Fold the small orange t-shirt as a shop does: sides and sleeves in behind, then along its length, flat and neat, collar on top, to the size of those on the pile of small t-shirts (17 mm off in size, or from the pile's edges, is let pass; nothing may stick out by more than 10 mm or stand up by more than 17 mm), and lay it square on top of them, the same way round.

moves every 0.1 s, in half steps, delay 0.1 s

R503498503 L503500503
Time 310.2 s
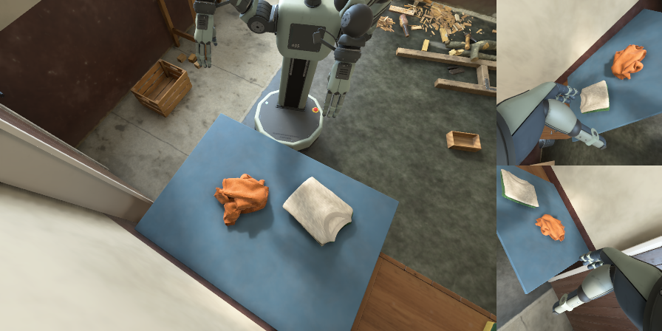C567 R467640412500600500479500402081t513490603i518589604m503590605r489590602e461616493 L556639359500600500521500598080t513510603i518411604m503411605r489410602e599609439

R504494502 L503494503
R503482500e500484497 L504482502e497486497
R503466500e500466497 L504466502e500468497
R503450503e500454497 L504452502e496456498
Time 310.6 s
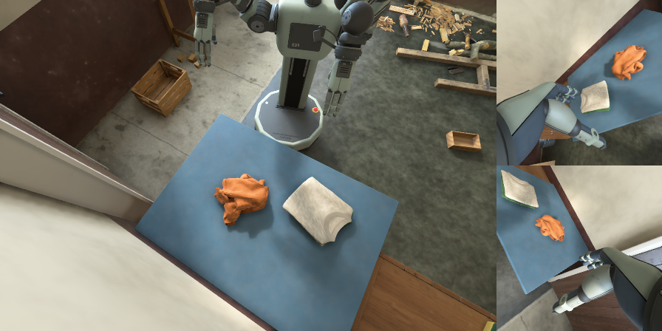C567 R467638412501600500479501402081t513490603i518589604m503590605r489590602e462614493 L556637359500600500521500598080t513510603i518411604m503411605r489410602e599608439

R504442505e507450497 L503442503e487458500
R503446503e505452496 L503446503e490460498
R501454502e502456496 L501454502e495460497
R503456500e500456497 L503458500e497458497
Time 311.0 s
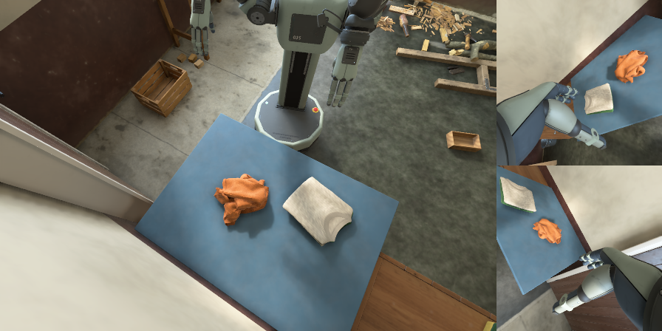C567 R467627412501600500479500402081t513490603i518589604m503590605r489590602e462604493 L556626360500600500521500598080t513510603i518411604m503411605r489410602e598599439

R503456500e500456497 L503458500e499458498
R504456502e500456497 L503456503e500458497
R504458502e496458498 L504458505e502458496
R503468503e492464499 L503468503e509458495
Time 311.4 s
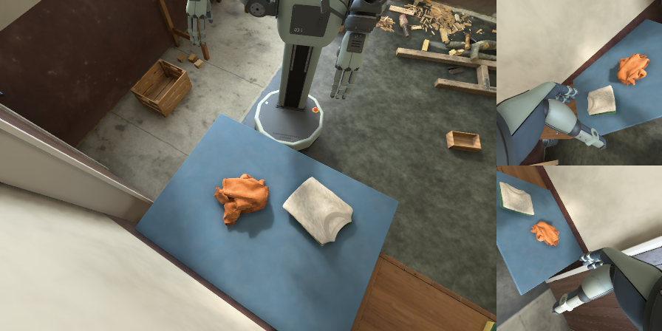C567 R467618412501600500479501402081t513490603i518589604m503590605r489590602e462595493 L556617359500600500521500598080t513510603i518411604m503411605r489410602e598590439

R503484503 L504486502
hold
hold
hold
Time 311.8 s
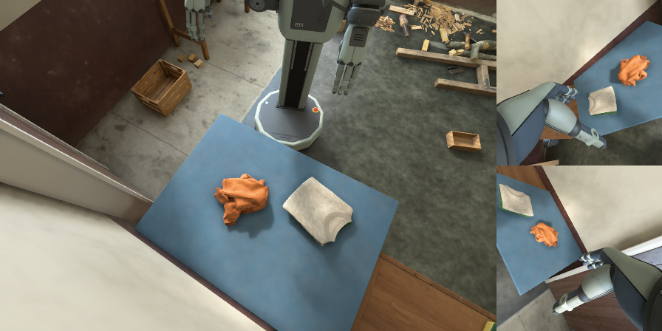C567 R467616412501600500479500402081t513490603i518589604m503590605r489590602e461591493 L556615359500600500521500598080t513510603i518411604m503411605r489410602e600584439

hold
hold
B504501497
B512501492
B522502484
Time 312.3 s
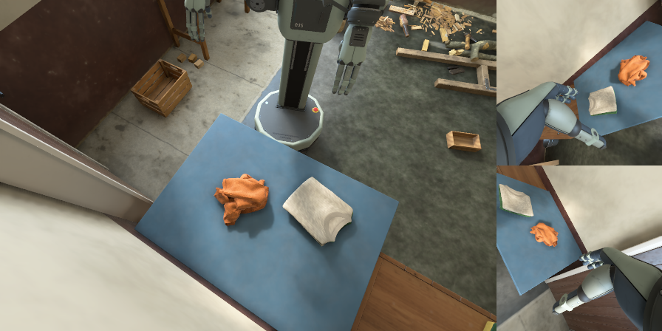C567 R467615412501600500478500402081t513490603i518589604m503590605r489590602e461591493 L556614360500600500521500598080t513510603i518411604m503411605r489410602e599584438

B531503478
B539505472
B546505468
B550505464
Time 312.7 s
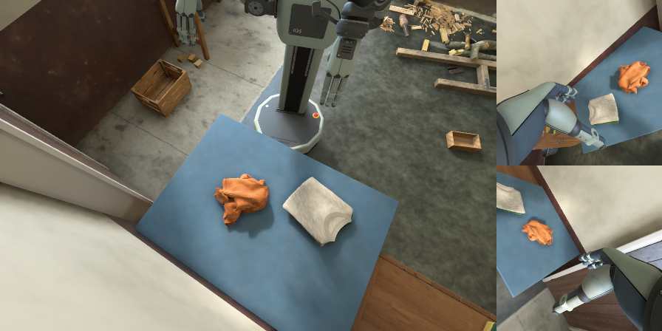C567 R460615406501600500473500404081t513490603i518589604m503590605r489590602e459591487 L546614348500600500527500596080t513510603i518411604m503411605r489410602e594584424

B554505461
B556505459
B557505460
B555505461
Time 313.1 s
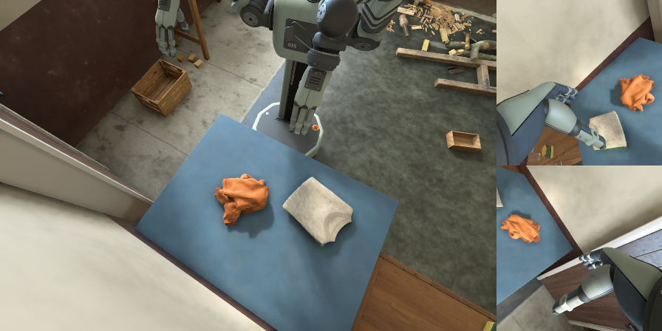C567 R447615396501600500462501407081t513490603i518589604m503590605r489590602e455591477 L527615329500600500538500593080t513510603i518411604m503411605r489410602e582584400

B552505463
B547504466
B541504470
B533503476
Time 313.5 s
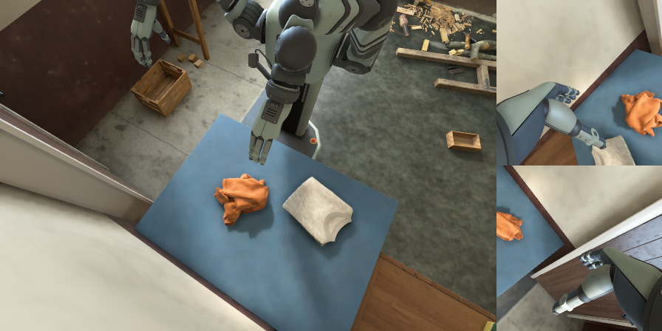C567 R433616387501600500453501412081t513490603i518589604m503590605r489590602e450591468 L505615312500600500547500588080t513510603i518411604m503411605r489410602e568584377

B524503483
B515502489
hold
hold
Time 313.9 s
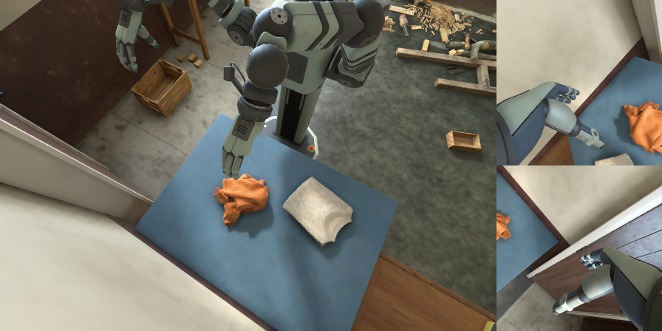C567 R425616384501600500448501415081t513490603i518589604m503590605r489590602e447591464 L492615305500600500552500585080t513510603i518411604m503411605r489410602e560584367

hold
hold
hold
hold
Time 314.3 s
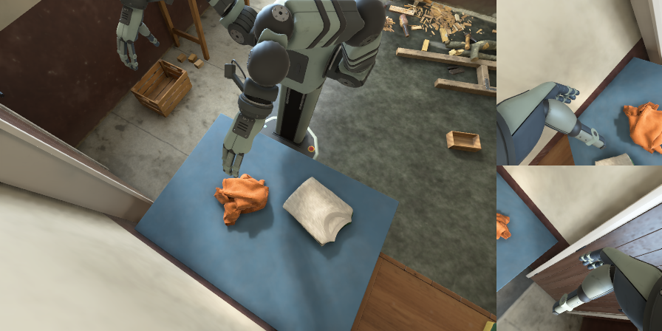C567 R426615385501600500448500415081t513490603i518589604m503590605r489590602e447591463 L493614306500600500552500585080t513510603i518411604m503411605r489410602e560584366

hold
hold
hold
hold
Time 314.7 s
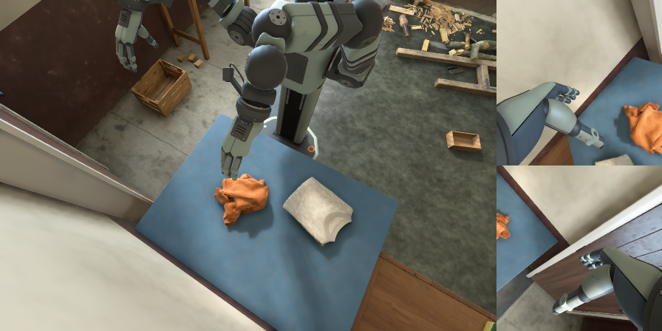C567 R425616384501600500448501415081t513490603i518589604m503590605r489590602e447591463 L493615305500600500552500585080t513510603i518411604m503411605r489410602e559584366

L503502500500502500500
L499518496500508500500t500497501i500501501m500501500r500502500
L495536494498514501500t500491503i500505502m500503501r500503500
L492550491500518503500t500498501i500502501m500503500
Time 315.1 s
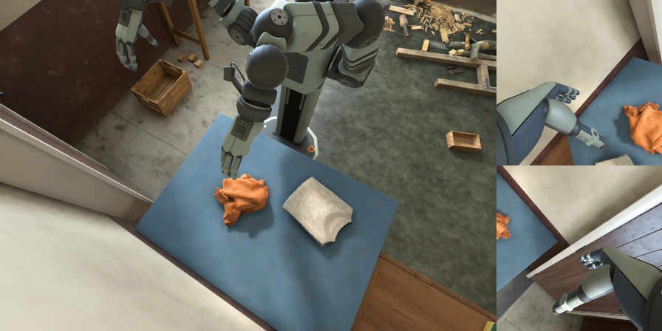C567 R425615385501600500448500415081t513490603i518589604m503590605r489590602e447591463 L492616305500600500554500584080t513510603i518411604m503411605r489410602e560584365

L491560489500520503500t500490502i500506501m500504500r500503500
L488572489500520500500t500502500i500499500m500500499r500501500
L483578488498520501500t500501500i500501500m500502500r500503500
L482584487498520501500t500498500i500498499r500502500
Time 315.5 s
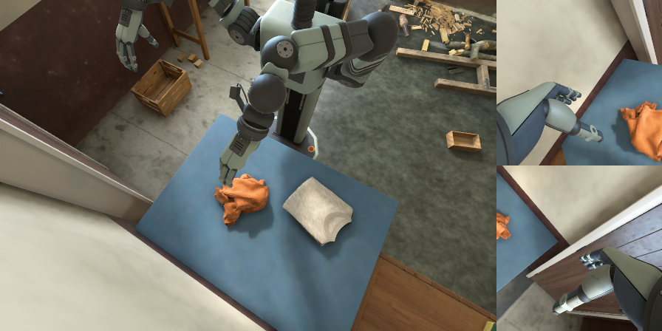C567 R426615384501600500448500415081t513490603i518589604m503590605r489590602e447591463 L490628303499600499565501576073t513502605i518419607m503414605r490414602e566587357

L482590484500520503500t500486502i500504501m500504501r500503500
L481594482500520503500t500499500i500496499m500502500
L481600482500520503500t500502499i500497499m500503500r500503500
L481600482498520501500i500497498
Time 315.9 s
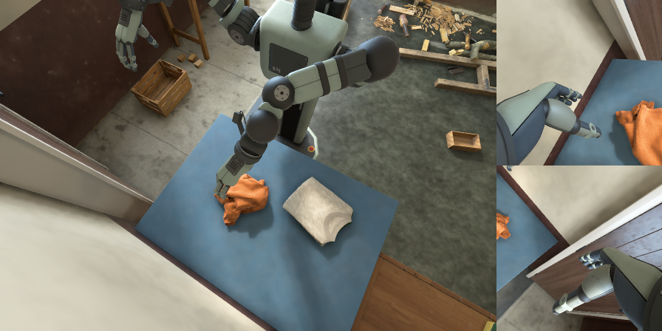C567 R425615384501600500448500415081t513490603i518589604m503590605r489590602e447591463 L485647299498600499575502566065t513497606i517420607m503417606r490417602e567593348

L479600484498520501500t500501499i500500499m500503500r500503500
L479600484498520501500i500502499
L481596482500520503500t500496501i500502501r500503500e480564459
L481596482500520503500t501481500i500510501m500505499e477568462
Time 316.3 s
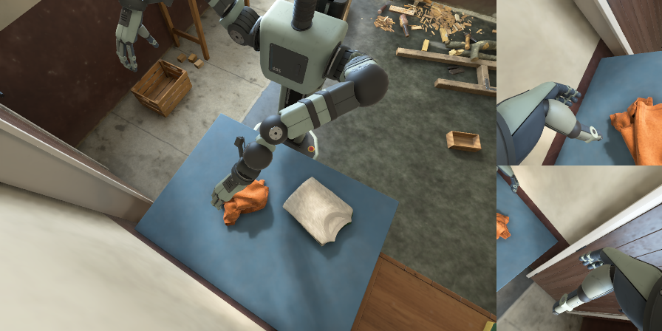C567 R425615384501600500448500415081t513490603i518589604m503590605r489590602e447591463 L480668296497600498584503554069t513501605i518418605m504420606r490420602e564603340

L481592482500518503500t500499500i500503500m500502500r500503500e475568469
L483588485498518501500t500502499m500502500
L484582487498520501500t499506499i500500499m500502500r500503500
L486572488498520501500t500495500i500502500
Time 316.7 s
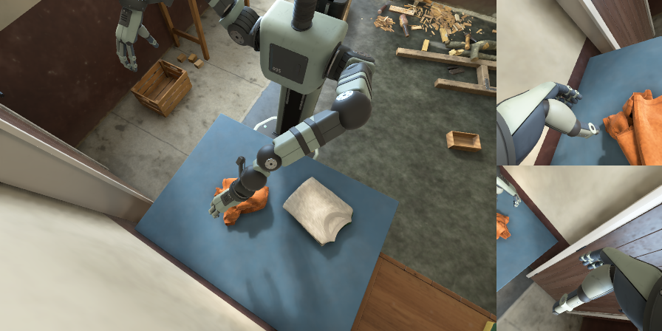C567 R425615384501600500448500415081t513490603i518589604m503590605r489590602e447591463 L476688292496600499591504542059t513495605i518423606m504423605r490423602e560617333

L487566490500520503500t501482499i500509501m500506500r500503500
L490556490500520503500t500500499i500501500m500502500
L492544493498518501500t500498499i500503499m500503500
L496524498498512501500t499509500i500498499m500499500
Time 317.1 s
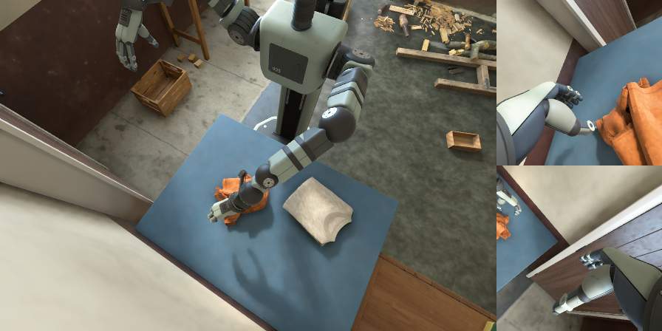C567 R425615384501600500448500415081t513490603i518589604m503590605r489590602e447591463 L472702289495600499596505529045t513486605i517429606m504428605r490426602e555628331

L500508500t500505500
hold
hold
hold
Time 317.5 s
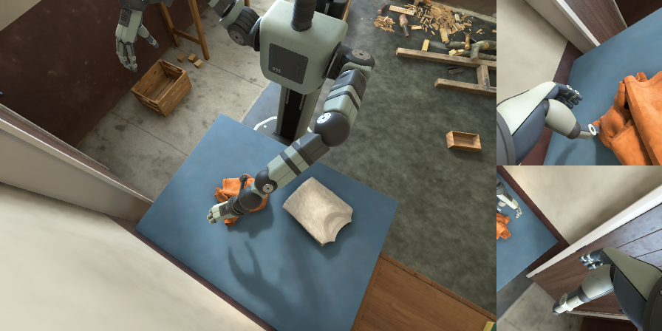C567 R425615384501600500448500415081t513490603i518589604m503590605r489590602e447591463 L471705289495600499597505523054t513494604i518427605m504427605r490427602e553632331

hold
L504498502
L504496502
hold
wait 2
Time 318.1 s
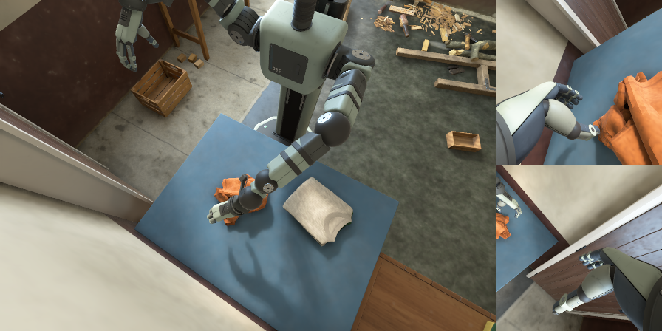C567 R425615384501600500448500415081t513490603i518589604m503590605r489590602e447591463 L472705289495600499597506523054t513494604i518427605m504427605r490427602e554631331

L504508502
L504518502
L504528502502500499500
L503530500
L501536502
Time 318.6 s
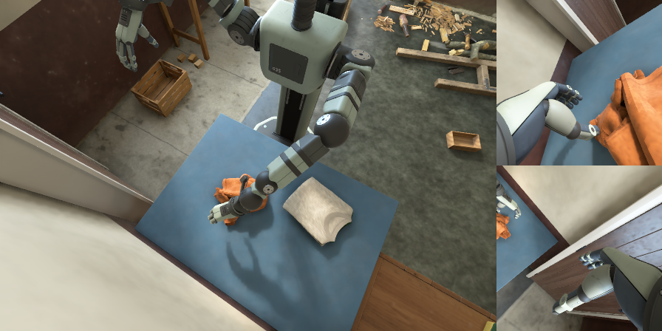C567 R425615384501600500448500415081t513490603i518589604m503590605r489590602e447591463 L472708289495600499597505524054t513494604i518427605m504427605r490427602e553633330

L501538502
L503536503499500498500
L503534500
L503528500
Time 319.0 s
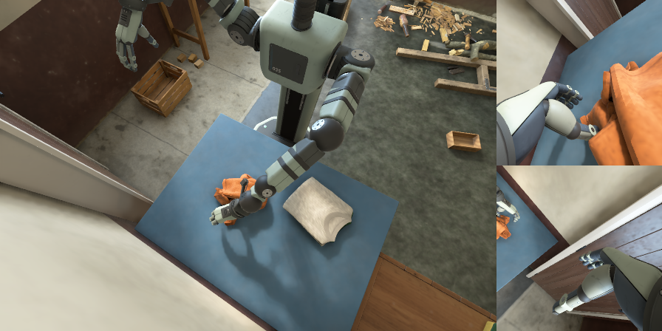C567 R425615384501600500448501415081t513490603i518589604m503590605r489590602e447591463 L472716289496600499597504523054t513494604i518427605m504427605r490427602e551639330

L504524502
L504512502
hold
L504506502502500499500
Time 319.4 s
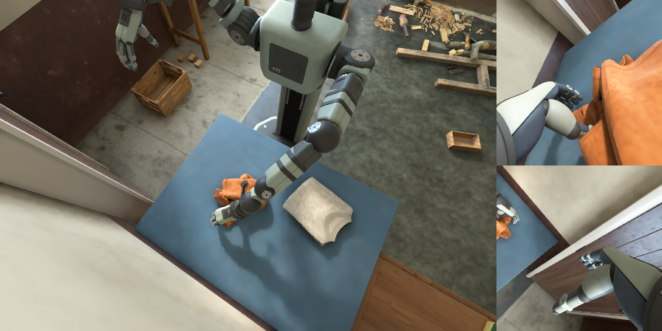C567 R425615385501600500448500415081t513490603i518589604m503590605r489590602e447591463 L472720289496600499597504524055t513494604i518427605m504427605r490427602e550642330

hold
hold
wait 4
Lt500497500i500503500m500503500r500503500
Lt500493500i500504500m500502500r500506500
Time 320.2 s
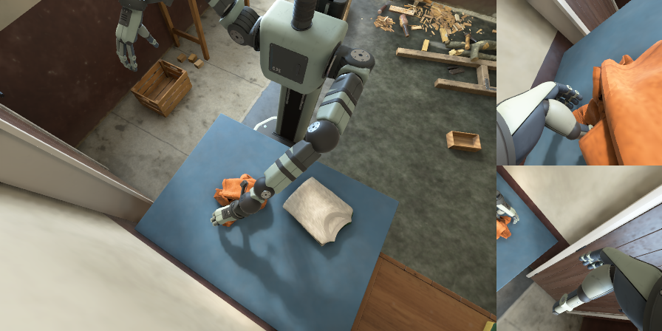C567 R425615385501600500448500415081t513490603i518589604m503590605r489590602e447591463 L472721289497600499597503524054t513494604i518427605m504427605r490427602e550642331

Lt500498500i500501500m500501500r500501500
Lt500496500i500502500m500501500r500501500
Lt501486499i500507499m500504499r500503500
L501506502t500497500i500503500m500502500r500503500
Lt500494500i500503500m500502500r500503500
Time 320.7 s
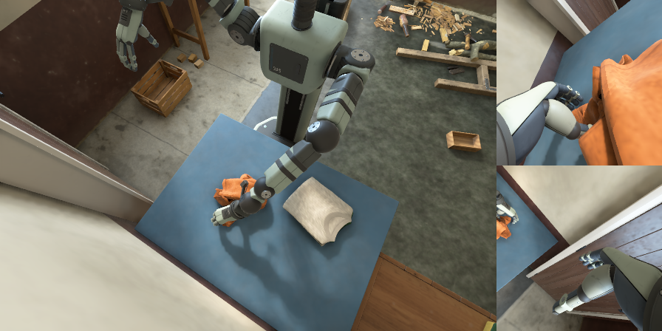C567 R425615385501600500448500415081t513490603i518589604m503590605r489590602e447591463 L472721289497600499597503524047t513491604i517432605m504430605r490431602e550642331

Lt501487499i500506500m500504500r500505500
Lt501483498i500509499m500505499
Lt502472493i500515497m500509498r500505500
Lt503467486i500519494m500512497r500505500
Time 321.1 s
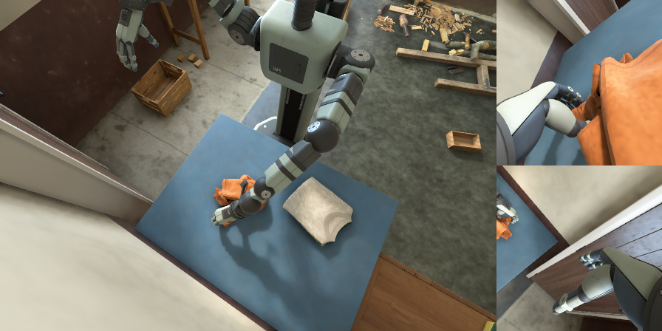C567 R425615385501600500448500415081t513490603i518589604m503590605r489590602e447591463 L472721289497600499597503524032t513481604i517439605m504434605r490436602e550642331

Lt503475489i500515495m500511498r500506500
Lt501491497i499508498m500508499r500507500
Lt500500502i499504500m500503501r500506500
Lt500504503i500503500r500506500
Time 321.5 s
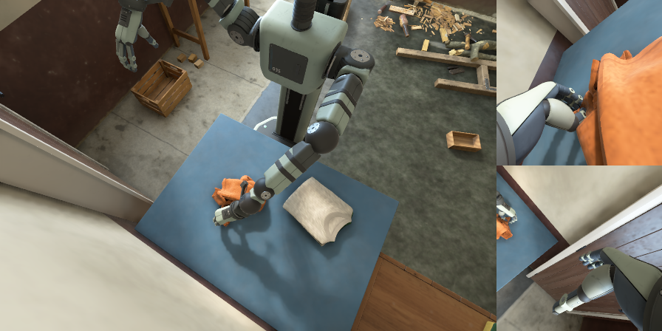C567 R425615384501600500448501415081t513490603i518589604m503590605r489590602e447591463 L472722289497600499597503524002t514461598i518449603m504444603r490443602e550643331

Lt500504503i500502500m500501501r500505500
Lt499505502i500501500r500502500
Lt499509502i500496501m500499501r500497500
Lt499512503i500493502m500497501r500494500
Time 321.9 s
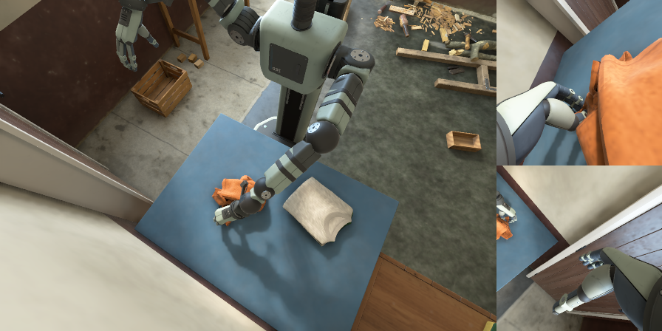C567 R425615384501600500448500415081t513490603i518589604m503590605r489590602e447591463 L472721289497600499597503524006t514466602i517449604m504445604r490448602e550642331

Lt499512503
Lt499511502m500498500
Lt499505501i500501500m500501500r500502500
Lt500499500m500501500r500504500
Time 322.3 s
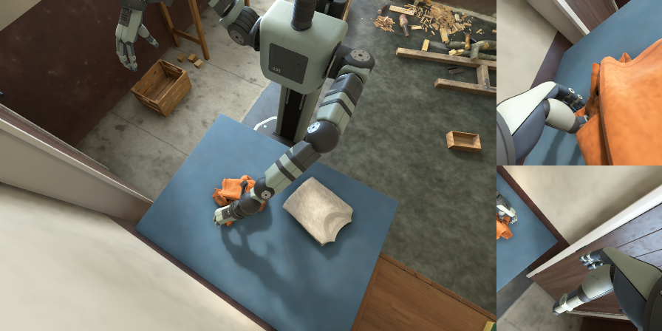C567 R425615385501600500448500415081t513490603i518589604m503590605r489590602e447591463 L472721289497600499597503524020t513476604i517443606m504442605r490442602e550642331

Lt501490498i500506498m500503499r500506500
Lt502482495i500510497m500505499
Lt502477491i500513496m500506498
Lt504472485i499516494m500509497r500502500
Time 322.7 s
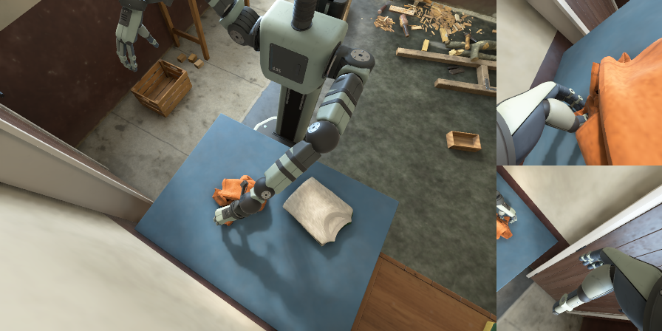C567 R425615384501600500448500415081t513490603i518589604m503590605r489590602e447591463 L472721289497600499597503524009t513469602i517449604m504445604r490448603e550642331

L501500502t504475485i499516493m500509496r500502500
Lt504476485i499518492r500503500
Lt504475485i501519492m501509497
Lr500503500
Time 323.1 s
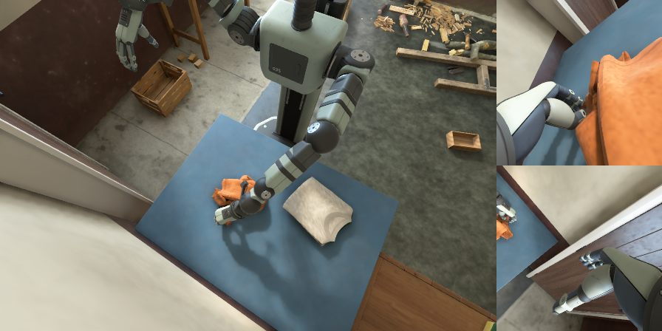C567 R425615384501600500448500415081t513490603i518589604m503590605r489590602e447591463 L472722289497600499597503524000t514462600i518450604m503449603r490450603e550643331

Lt503475484i496519491m501510496
Lt505475484i501521491r500503499
Lm500510496
L503502500i501522490
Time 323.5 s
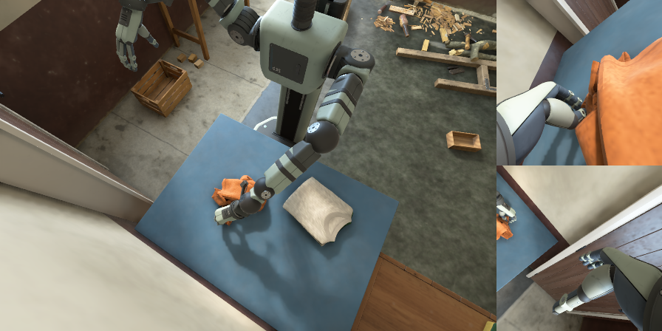C567 R425615385501600500448500415081t513490603i518589604m503590605r489590602e447591463 L472721289497600499597503524000t513461600i516450605m504449604r490452603e550643331

Lt504474484m500511496
Lm500511495r500502500
Lt504474483i499522489
Li499523489
hold
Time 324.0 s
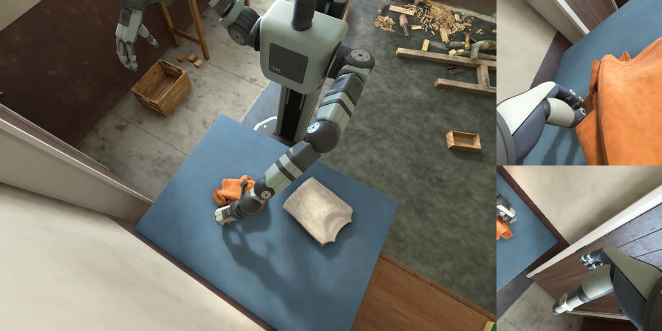C567 R425615385501600500448500415081t513490603i518589604m503590605r489590602e447591463 L472722289497600499597503524000t514460601i518450605m503449605r489454602e550643331

Lt504474483
Lm501512495
hold
L504500502
L503492503t504473483r500501500
L501478504
L501464507t504473482
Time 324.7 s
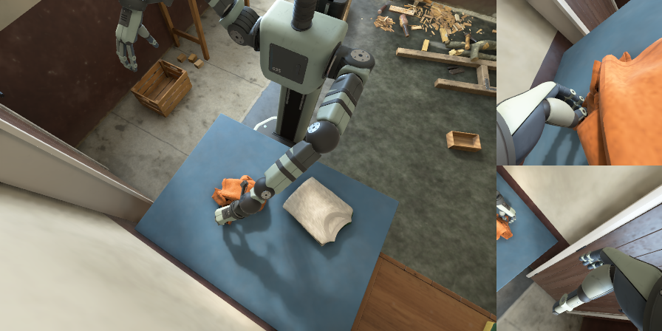C567 R425615384501600500448501415081t513490603i518589604m503590605r489590602e447591463 L472721289497600499597503524000t514460601i519450605m502450605r489455602e550642331

L501454507t504473482i497524489r500502500
L500448510
L500444510m502511495
L500440510t503472482i497524488m502511495
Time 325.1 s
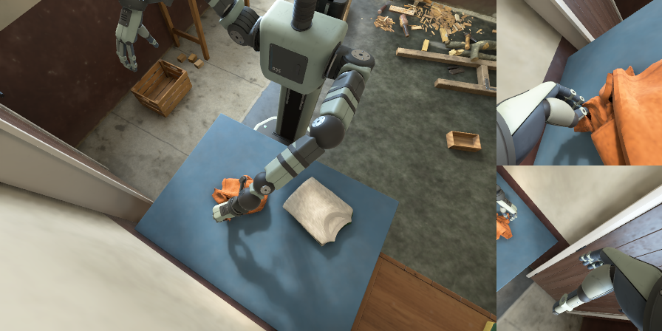C567 R425615384501600500448500415081t513490603i518589604m503590605r489590602e447591463 L471711290497600499597503523000t515460601i519450606m502451605r489457603e551635331

L500438510
L500436510t503472481i497525488m501512494
L500436510t504471481e509470505
L502436512500500503500r500501500
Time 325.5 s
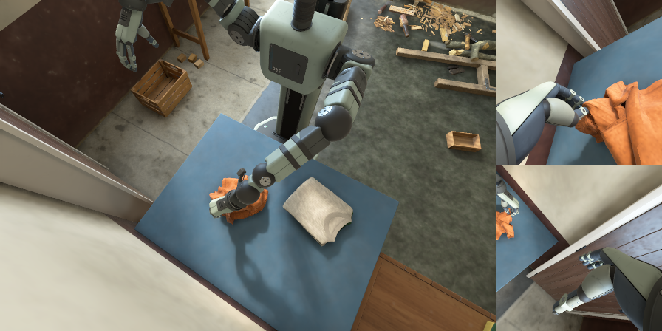C567 R425615384501600500448501415081t513490603i518589604m503590605r489590602e447591463 L471699292497600499597503524000t515460602i518450606m503451605r489457602e553627332

L504434515498500504500
L507430518498500507500
L508426519498500507500
L509422521499500506500i498526487
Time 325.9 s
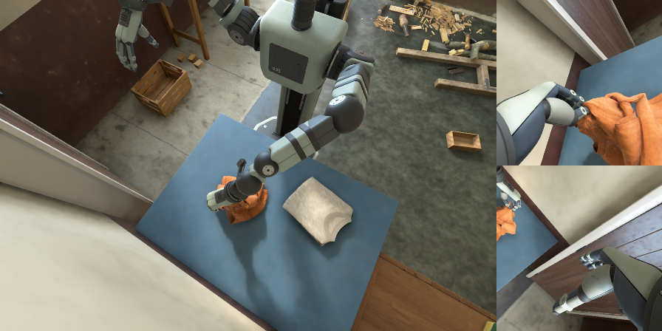C567 R425615384501600500448501415081t513490603i518589604m503590605r489590602e447591463 L471685295493600498597507523000t515460602i518449606m502451605r489458602e557618333

L510418525499500506500
L511414527498500507500
L513412528498500507500
L514410530499500506500
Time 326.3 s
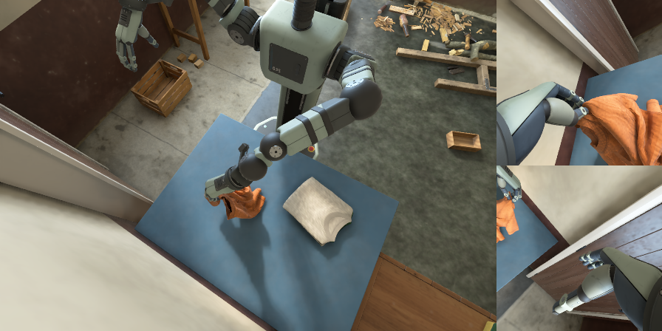C567 R425615384501600500448501415081t513490603i518589604m503590605r489590602e447591463 L472668300489599497596512523000t514460602i517449606m502451605r489458602e564608336

L515408531499500506500
L516406533498500507500
L515408534498500507500e530468522
L516406536498500507500
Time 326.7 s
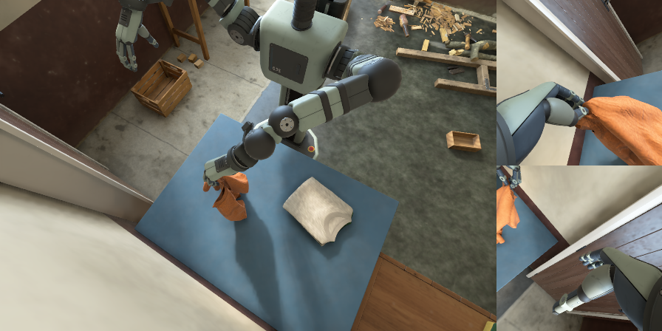C567 R425615384501600500448501415081t513490603i518589604m503590605r489590602e447591463 L474649306484599496596517523000t514460602i517449606m502451605r489458602e570599341

L518408535501500507500
L518410535499500506500
L518410535499500506500
L515412534498500507500
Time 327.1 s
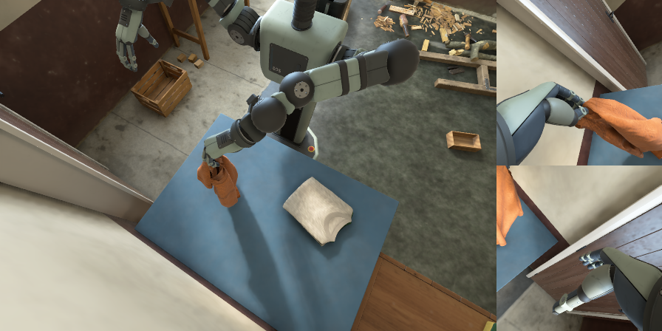C567 R425615384501600500448501415081t513490603i518589604m503590605r489590602e447591463 L477630313480598495595521523000t514460602i517449606m502451605r489458602e576592347

L516416533498500507500
L515420531498500507500
L515422531498500507500
L515428529498500507500
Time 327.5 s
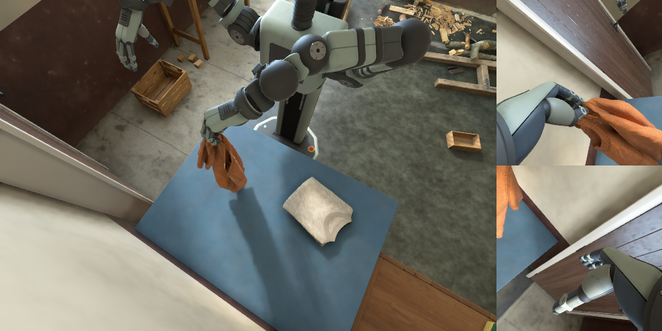C567 R425615384501600500448501415081t513490603i518589604m503590605r489590602e447591463 L480613320475597494594526523000t514460602i517449606m502451605r489458602e580587353

L514432527498500507500
L513438526499500506500
L513444523499500506500
L511450520499500508500
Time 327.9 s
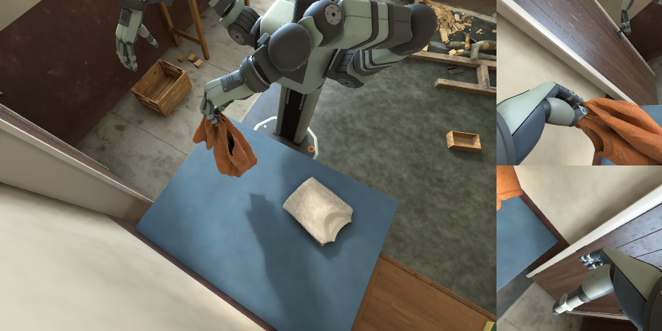C567 R425615384501600500448500415081t513490603i518589604m503590605r489590602e447591463 L482600325471595493593530523000t514460602i517449606m502451605r489458602e582583359

L508458517499500508500
L508472509
hold
hold
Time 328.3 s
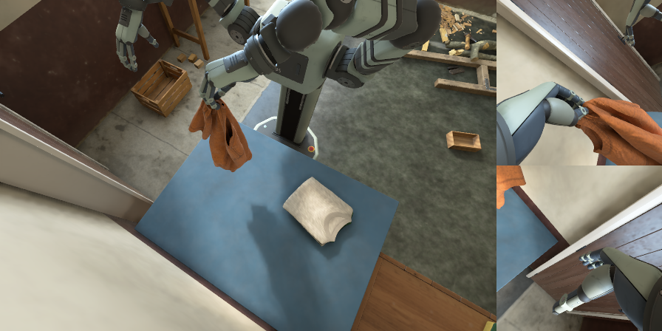C567 R425615384501600500448500415081t513490603i518589604m503590605r489590602e447591463 L483592328467594492591534523000t514460602i517449606m502451605r489458602e584582361

hold
hold
hold
hold
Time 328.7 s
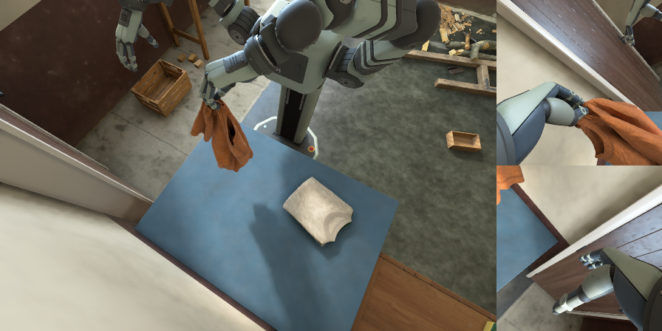C567 R425615384501600500448501415081t513490603i518589604m503590605r489590602e447591463 L483593327467594492591534523000t514460602i517449606m502451605r489458602e584582361

hold
hold
hold
hold
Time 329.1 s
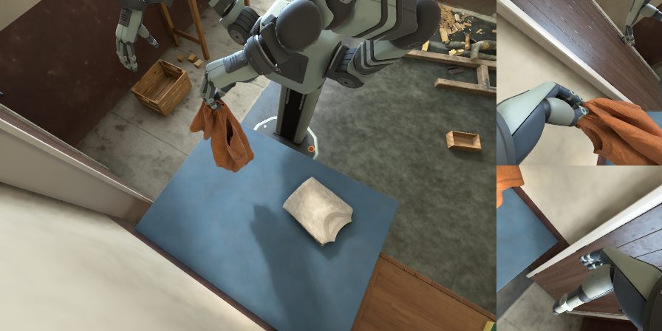C567 R425615384501600500448501415081t513490603i518589604m503590605r489590602e447591463 L483593328467594492591534523000t514460602i517449606m502451605r489458602e584582361

hold
hold
hold
hold
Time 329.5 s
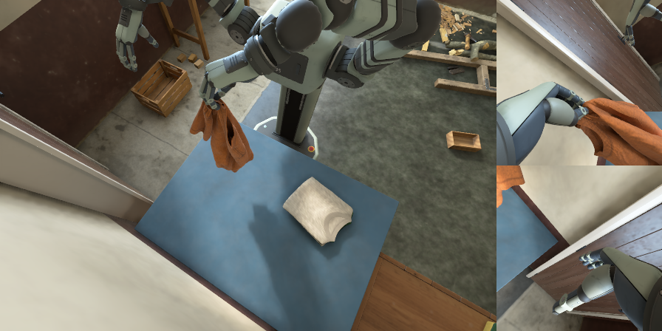C567 R425615384501600500448501415081t513490603i518589604m503590605r489590602e447591463 L483593328467594492591534523000t514460602i517449606m502451605r489458602e584582361

hold
hold
hold
hold
